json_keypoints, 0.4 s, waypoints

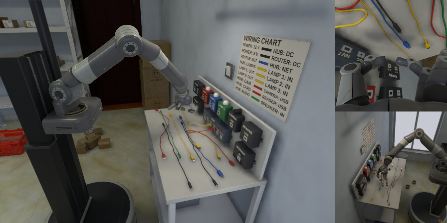R 688 280 98, 25 40 -88, -82 58 3, 23, tips 0 -24 158, 30 124 157, 0 22 161, -30 125 157. Camera 507 -860 671, 4 89 -45, 100 -4 -1
{"arm": {"points": [657.9, 231.8, 203.4, 705.5, 267.5, 96.9, 670.2, 292.6, 98.4], "thumb": [0.0, -24.3, 157.7], "index": [30.3, 124.3, 157.4], "middle": [0.0, 22.3, 160.5], "ring": [-30.3, 125.2, 156.6]}}

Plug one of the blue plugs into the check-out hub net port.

{"arm": {"points": [648.3, 273.9, 195.4, 681.8, 325.8, 90.3, 641.0, 338.6, 92.3], "thumb": [0.0, -24.2, 157.8], "index": [30.3, 125.7, 156.9], "middle": [0.0, 21.5, 160.4], "ring": [-30.3, 125.1, 156.7]}}
